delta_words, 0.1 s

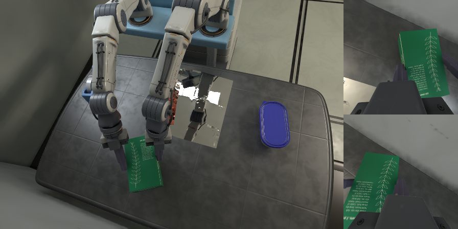R -269 701 108, 5 75 -66, -97 -11 -20, 0. L -147 717 142, -14 92 -37, -97 -20 -13, 0. Camera 830, -13 91 39, 99 14 0

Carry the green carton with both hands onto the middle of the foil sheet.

R right 22 up 22 away 44 cw 4 tipright 1 L right 15 up 27 away 33 cw 4
